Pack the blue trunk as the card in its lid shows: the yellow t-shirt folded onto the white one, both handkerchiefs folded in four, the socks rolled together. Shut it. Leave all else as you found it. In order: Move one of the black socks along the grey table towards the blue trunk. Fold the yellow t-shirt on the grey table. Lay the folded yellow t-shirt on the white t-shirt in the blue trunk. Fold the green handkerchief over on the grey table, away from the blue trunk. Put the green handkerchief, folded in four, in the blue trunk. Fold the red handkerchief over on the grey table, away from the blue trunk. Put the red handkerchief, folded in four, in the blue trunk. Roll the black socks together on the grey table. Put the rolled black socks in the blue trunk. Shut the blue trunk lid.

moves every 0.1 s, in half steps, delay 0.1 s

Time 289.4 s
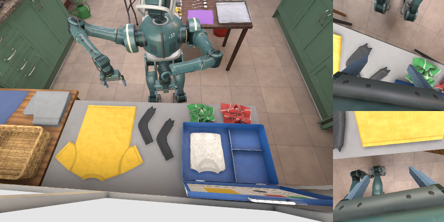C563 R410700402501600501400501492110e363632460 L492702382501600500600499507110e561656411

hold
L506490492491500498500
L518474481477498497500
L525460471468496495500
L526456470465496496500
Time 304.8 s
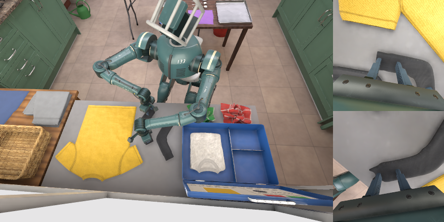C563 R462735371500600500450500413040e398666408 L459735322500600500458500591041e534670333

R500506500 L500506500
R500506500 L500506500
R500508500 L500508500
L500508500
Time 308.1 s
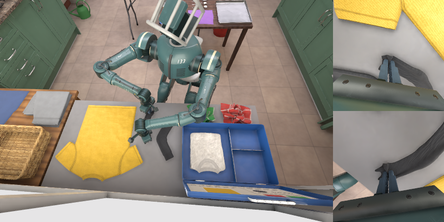C563 R462735370500600499450499413004e398667407 L459737322500600500457500590004e533671334

hold
hold
R500508503
hold
hold
R500506503
hold
L502506497
hold
hold
L502508497
hold
R499508502
hold
hold
R500506503
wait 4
R499508502
hold
hold
R500506503
hold
hold
hold
L502506497
R499508502
L502508497
hold
R500506503
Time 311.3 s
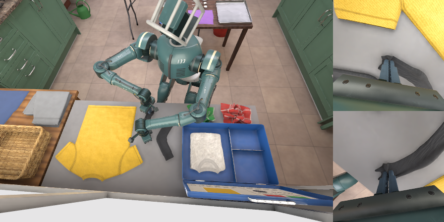C563 R462735370500600499450499413004e398667407 L459737322500600500457500590003e534671333

hold
hold
hold
R499508502
hold
hold
R500506503
hold
hold
hold
R499508502 L502506497
hold
L502508497
R500506503
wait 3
R499508502
hold
hold
R498494499 L500494500
R495480496 L499480504
R493470492501500498495 L497468508
R493466492 L495464509
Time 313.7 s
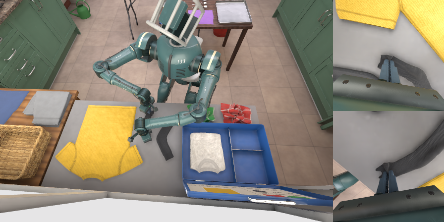C563 R461733370500600500450500413004e398666408 L459734323500600500457500590003e534670333

R495466491 L495464509
R497468490 L498468506
R514478483 L515478491501502498500
R532488472 L532490475
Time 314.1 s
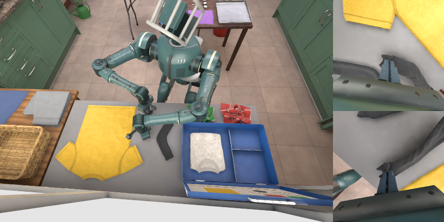C563 R461725367500600500450500413003e398662407 L459727324500600500458500591003e534666333

R543496465 L541496466
R543498465 L543496465
R541496466 L541496466
R541496466500498500500 L541496466
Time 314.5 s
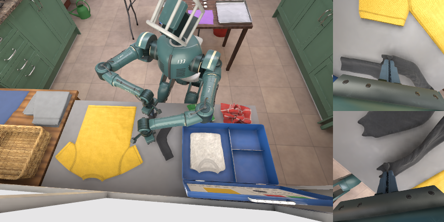C563 R470724360500600501450501413003e406662399 L468726316501600500458500591003e542665331

R541496464 L541496466
R541496464e543496468 L541494466
R541494466e543490470 L541494466
R540496468 L541496466
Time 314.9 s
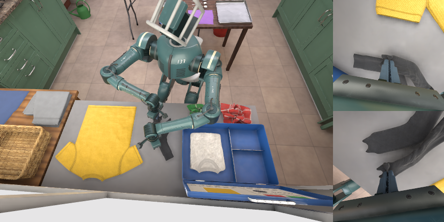C563 R478724353500600501451501413003e413662393 L476725310501600500458500591003e548665330

R536504470 L536504470
R530512475 L530512475
R527516478 L526516477
R527516478 L526516480
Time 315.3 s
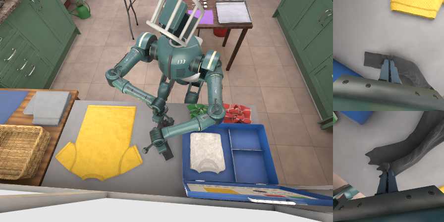C563 R485725347500600501451501413003e421662388 L483726304501600500458500591003e554665329

R527516478 L527518478
R523516480 L526516480499500502500
R514510488 L515510487
R506504495
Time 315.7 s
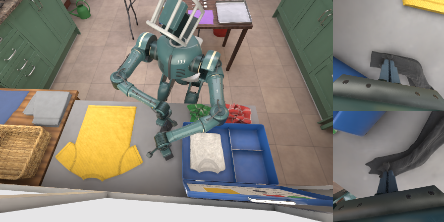C563 R490728343500600501451501413003e427665385 L488729300500600500458500591003e557667328

L500500500
hold
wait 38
R500506500 L500506500
R503512500 L502512501
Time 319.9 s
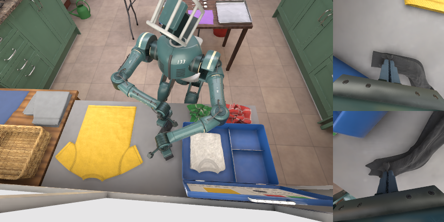C563 R490728343500600501451501413003e428666384 L488730299500600500458500591003e558668328

R503514500 L502516501
R503514500 L503514500
R503516500 L503514500502498501500
R504516501 L504514501
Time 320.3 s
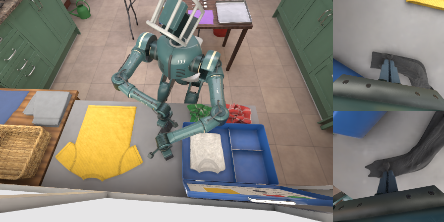C563 R491731343500600501451501413003e429667384 L489732300500600500458500591003e559669328

R504514501 L503514502
R503512500498502499500 L502512501
R501508498 L500508500
R500504500500500500500 L501504498
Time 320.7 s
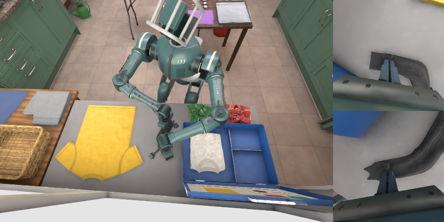C563 R492734343501600500450500414003e429669384 L489735300500600500457500590003e559670328

hold
hold
R502500501500500500510 L501500498500500500510
R502500504 L502500497
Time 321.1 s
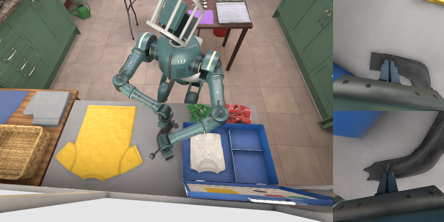C563 R492734343500600500450500413003e429669384 L489735300500600500457500590003e559670328

R504500505 L502500494
R504500505500500500506 L502500494500500500507
R504500505 L501500496
R504500505500500500507 L502500497500500500506
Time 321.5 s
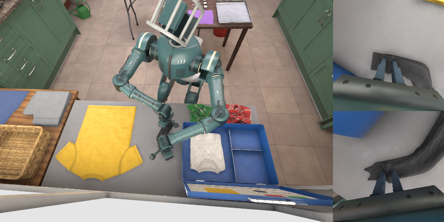C563 R492734344500600500450500413019e429669384 L490735299500600500457500590020e559670328

R504500505 L502500494
R502502504500500500506 L502500494500500500506
R502502504 L502500494
R504500505500500500507 L504500495500500500507
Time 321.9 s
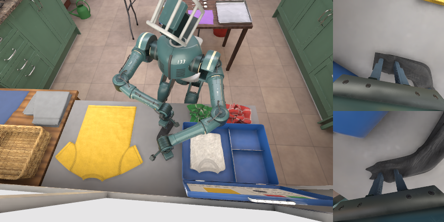C563 R493734345500600500450500413032e429669384 L490735298500600500457500590032e559670328

R504500505 L504500495
R504500505500500500506 L502500494500500500506
R504500505 L502502494
R504500505 L501502496
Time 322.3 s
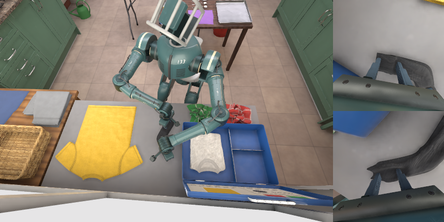C563 R493734346500600500450500413045e429669384 L491735297500600500457500590045e559670328

L502500497
hold
hold
hold
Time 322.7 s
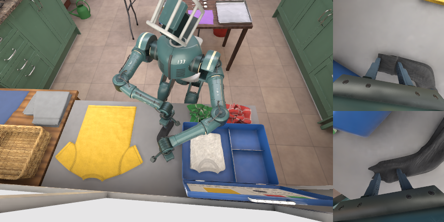C563 R494734346500600500450500413045e429669384 L491736296500600500457499590045e559671328

hold
R500476500e499480502 L500476500e498500499
R500452500e499468502 L500452500e501474498
R500438500e499466502 L499438502
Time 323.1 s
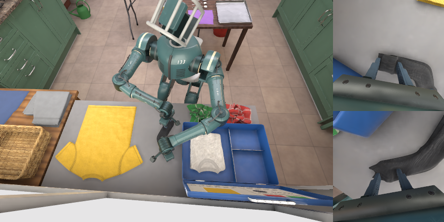C563 R494731346500600500450500413045e429668384 L491733296500600501457499590045e559671328

R499442502e498468503 L499440502500498500500
R499462504500506500500 L500460500501486498500
R498480509500514500500 L501474496501470498500
R497488513500518500500 L498482496500464500500
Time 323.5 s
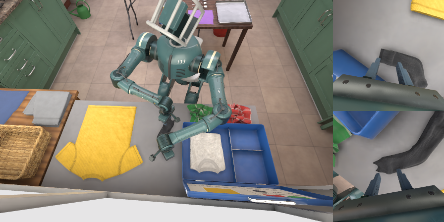C563 R494721347500600500448500415045e429661385 L491722296500600501451500587045e560664328

R497488513500518500500 L498484496500462500500
R499488512500516500500 L498484496500462500500
R499488512500516500500 L499484494500462500500
R497490513500516500500 L501482496500462500500
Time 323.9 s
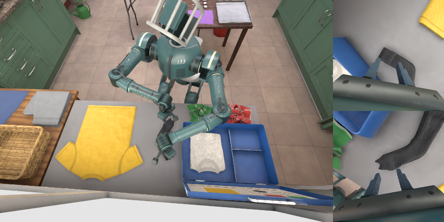C563 R493719350500600500437500422045e427659385 L491719295500600500429500571045e559662328

R497490513500516500497 L500482497500462500497
R497490513500516500500 L498484496500464500500
R497488513500518500500 L498484496502464501500
R497488513500518500500 L499482494502462501500
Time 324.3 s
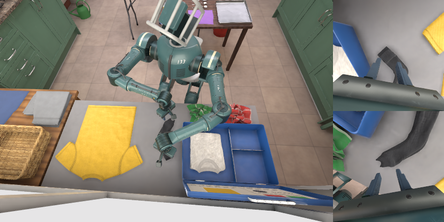C563 R493717353500600499428500430042e426658386 L491715294500600500413500549042e558661329

R500488513500516500500 L499482494500462500500
R500488513501516498500 L498484496500464500500
R497488513501516498500 L500484497501464498500
R497490513500518500500 L501484496501462498500
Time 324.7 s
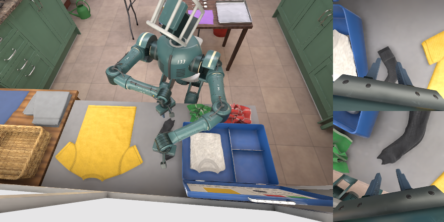C563 R492714355500600500420500440042e424656387 L491712293500600500403500524042e558659329

R497490513500518500500 L501484496500462500500
R499488512500516500500 L499484494500462500500
R499488512500516500500 L498482496500464500500
R499490514500516500500e496486505 L498482496500464500500
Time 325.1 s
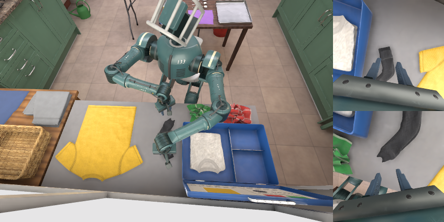C563 R492711358500600499413500451042e423654388 L490708292500600500400500493042e556657329

R499490514500516500497e495482506 L500484497500464500500
R497488513500516500497e495484506 L500484497500462500500
R499490512502516501500e498492503 L500484497500464500500
R498492506 L500490497500478500500
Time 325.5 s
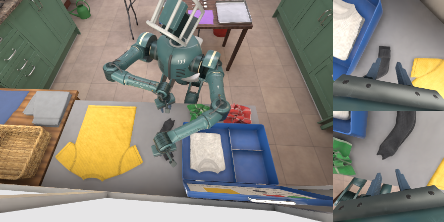C563 R491709361500600500408500462039e422651390 L490704291500600500406500466042e555655330

R500498503500504500500
hold
L500500500
hold
hold
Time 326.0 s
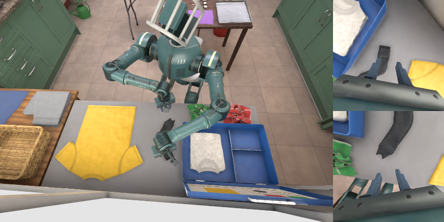C563 R491709361500600500407500464039e422651390 L490704291500600500407500464042e555655330

B500499500
B502496498
B505493495
B508489492
B511486490
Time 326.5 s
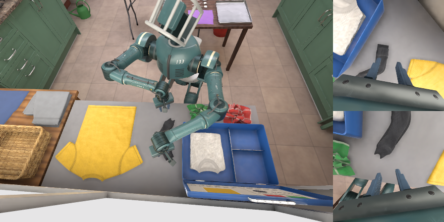C563 R488709361500600500407500464039e420651390 L487704291500600500407500464042e553655329

B513482488
B516479485
B518475483
B520472481
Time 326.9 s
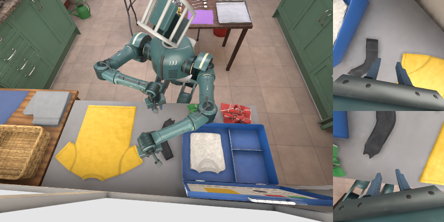C563 R476709361500600500405500468039e409651392 L471704291500600500405500468042e540655326

B521470479
B523467477
B525465475
B526463474
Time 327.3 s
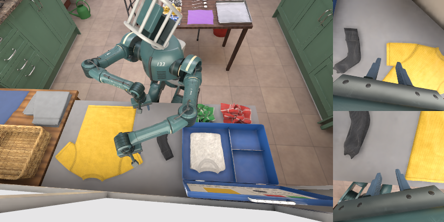C563 R455709361500600500403500474039e391651396 L446704291500600500403500474042e518655323

B527462473
B528460473
B529459472
B529459472
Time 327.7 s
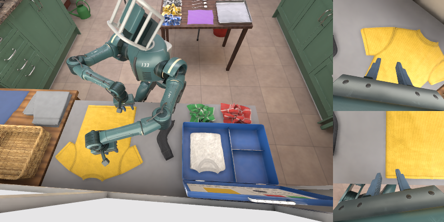C563 R429709363500600500402500482039e369651403 L415704294500600500402500482042e490655320

B529459471
B529459472
B529460472
B528461473
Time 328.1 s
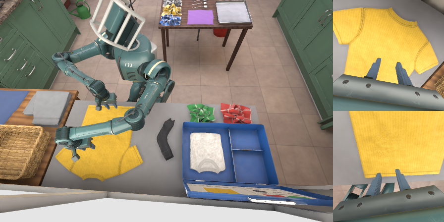C563 R398709368500600500400500491039e339651415 L378704301500600500400500491042e451655320

B527462473
B526463474
B524465476
B523467478
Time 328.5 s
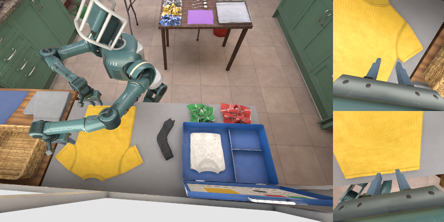C563 R377709373500600500400500498039e324651423 L352704308500600500400500498042e429655321

B521470479
B520473481
B517476483
B515479485
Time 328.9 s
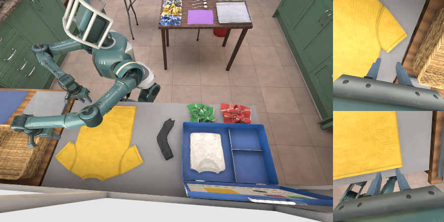C563 R358709379500600500400500503039e307651432 L329704315500600500400500504042e407655325

B513483488
B510486490
B508490493
B505493495
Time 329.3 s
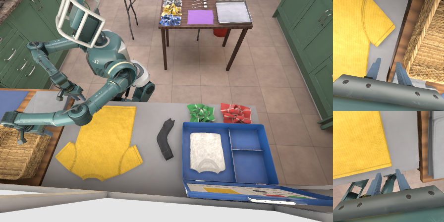C563 R347709384500600500400500507039e297651439 L316704321500600500400500507042e391655328

hold
hold
hold
R502512497 L507514475500500500497
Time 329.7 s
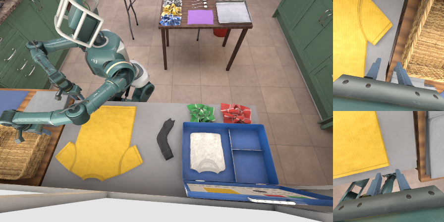C563 R346709384500600500400500507039e296651440 L315704321500600500400500508042e390655328

R504524495 L511528450500500500496
R505530494 L515538435500498500500
R502530494500498500497 L514536437
R502530494 L514536440
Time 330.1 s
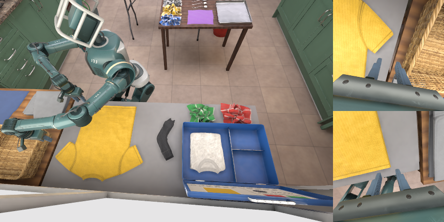C563 R347714383500600500400500507036e296654438 L318710310501600500400501507038e391658326

R505530494 L514534437499500502500
R505528494 L515534438499498502500
R504530495 L513536441499498502497
R502534497 L507542462
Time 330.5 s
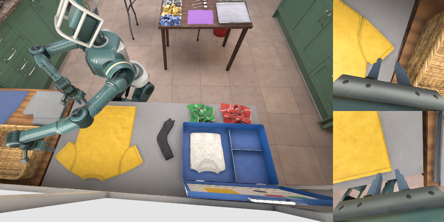C563 R348720382500600500400500507036e297657437 L320717299500600500400500506038e391661326

R501538498 L501548486500500500497
R500540500 L497550500
R500538500 L497550500
R502540501 L497550500
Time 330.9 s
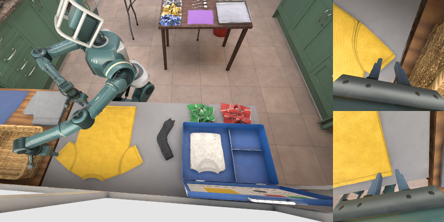C563 R348729382500600500400500507036e297662435 L321728296500600500400500506035e389668327

R500536500e504510495 L497546500
R500524500e504504495 L499530502
R500508500e501500498
Re500500500
